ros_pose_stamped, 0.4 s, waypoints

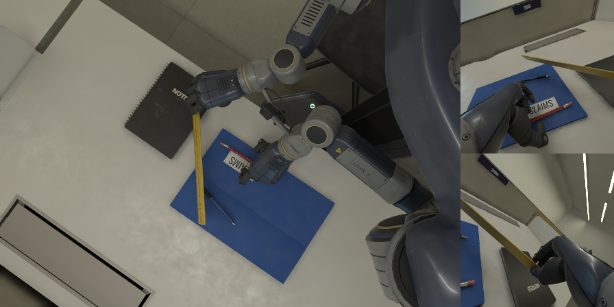R 346 -127 90, 54 2 -84, 84 9 54, 0, tips 16 40 124, 22 54 125, 4 51 125, -12 49 122, -27 50 109. L 246 12 33, 27 -24 -93, -67 -75 0, 28, tips 16 -18 106, 16 -77 107, 6 -44 74, -10 -40 66, -21 -39 59. Camera 306 69 943, -2 -9 -100, -98 19 0
right_pose: {position: {x: 0.3463, y: -0.1265, z: 0.0898}, orientation: {x: 0.647, y: 0.709, z: 0.197, w: 0.200}}
right_gripper: {position: 0.0000}
right_thumb: {thumb_x: 0.0158, thumb_y: 0.0401, thumb_z: 0.1237}
right_index: {index_x: 0.0216, index_y: 0.0543, index_z: 0.1251}
right_middle: {middle_x: 0.0042, middle_y: 0.0514, middle_z: 0.1247}
right_ring: {ring_x: -0.0121, ring_y: 0.0485, ring_z: 0.1218}
right_little: {little_x: -0.0274, little_y: 0.0503, little_z: 0.1094}
left_pose: {position: {x: 0.2463, y: 0.0124, z: 0.0334}, orientation: {x: 0.919, y: -0.350, z: 0.171, w: 0.063}}
left_gripper: {position: 0.0276}
left_thumb: {thumb_x: 0.0162, thumb_y: -0.0175, thumb_z: 0.1064}
left_index: {index_x: 0.0161, index_y: -0.0767, index_z: 0.1073}
left_middle: {middle_x: 0.0062, middle_y: -0.0436, middle_z: 0.0741}
left_ring: {ring_x: -0.0095, ring_y: -0.0399, ring_z: 0.0657}
left_little: {little_x: -0.0211, little_y: -0.0393, little_z: 0.0593}

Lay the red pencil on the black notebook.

right_pose: {position: {x: 0.3440, y: -0.1945, z: 0.0889}, orientation: {x: 0.769, y: 0.548, z: 0.172, w: 0.280}}
right_thumb: {thumb_x: 0.0166, thumb_y: 0.0542, thumb_z: 0.1179}
right_index: {index_x: 0.0202, index_y: 0.0463, index_z: 0.1223}
right_middle: {middle_x: 0.0045, middle_y: 0.0468, middle_z: 0.1221}
right_ring: {ring_x: -0.0117, ring_y: 0.0463, ring_z: 0.1209}
right_little: {little_x: -0.0275, little_y: 0.0507, little_z: 0.1095}
left_pose: {position: {x: 0.2465, y: 0.0122, z: 0.0267}, orientation: {x: 0.919, y: -0.350, z: 0.171, w: 0.064}}
left_gripper: {position: 0.0281}
left_thumb: {thumb_x: 0.0162, thumb_y: -0.0174, thumb_z: 0.1067}
left_index: {index_x: 0.0161, index_y: -0.0765, index_z: 0.1072}
left_middle: {middle_x: 0.0062, middle_y: -0.0435, middle_z: 0.0743}
left_ring: {ring_x: -0.0096, ring_y: -0.0400, ring_z: 0.0656}
left_little: {little_x: -0.0213, little_y: -0.0398, little_z: 0.0589}
